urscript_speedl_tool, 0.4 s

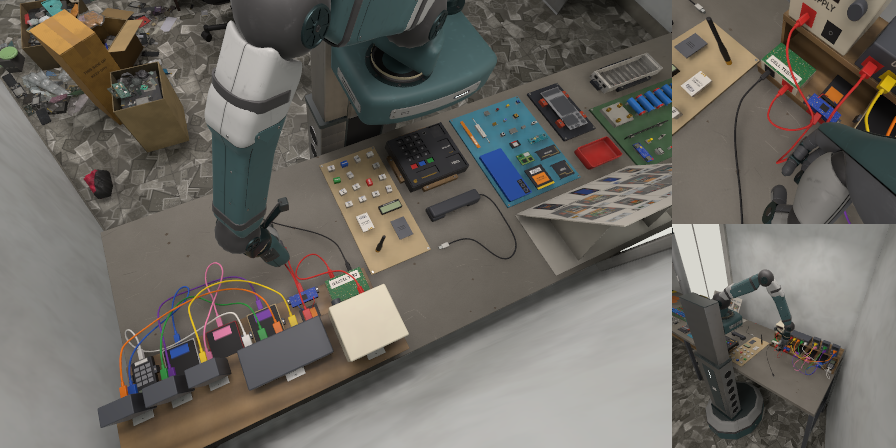R -121 781 283, -14 73 67, 41 66 -63, 7, tips 18 31 107, 18 63 108, 6 43 74. Base. Camera 1690, 3 93 38, 100 -3 0

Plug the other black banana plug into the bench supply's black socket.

speedl(in_tool([-0.036, -0.030, 0.018, 0.03, -0.26, -0.66]), a=5)
rq_move(237)
set_thumb([0.000, 0.000, 0.000])
set_index([0.000, 0.000, 0.000])
set_middle([0.000, 0.000, 0.000])
set_base([0.000, 0.000, 0.000])
